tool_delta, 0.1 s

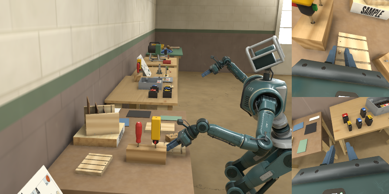R 464 435 2369, -81 58 12, 15 0 99, 36. L 125 639 1427, -77 62 13, 18 1 98, 26. Base. Camera 680, 0 25 97, 100 -1 0

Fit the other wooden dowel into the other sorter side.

R500500500 L504500497 B500500500
